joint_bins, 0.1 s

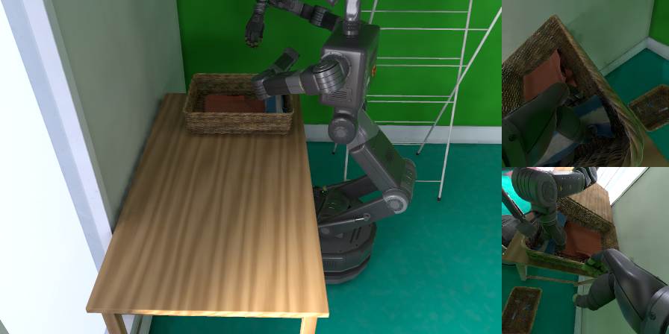R joints 83 49 -61 73 107 -96 -65, 515 -294 242, 0 -8 -100, -3 100 -8, 55, tips 15 12 125, 21 82 126, 4 82 126, -13 82 122, -27 84 109. L joints 67 -14 -89 81 36 -101 113, 387 -179 50, -11 -12 -99, -92 -35 14, 48, tips 15 -15 125, 21 -79 126, 4 -78 125, -12 -79 121, -28 -81 110. Torso joints 271. Base. Camera -276 1598 1080, 32 -72 -62, -92 -40 0

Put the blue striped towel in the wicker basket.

128 128 128 128 128 128 128 147 128 128 128 128 128 128 128 128 128 128 128 128 128 128 128 128 128 128 128 128 128 128 143 128 128 128 128 128 128 128 128 128 128 128 128 128 128 128 128 128 128 128
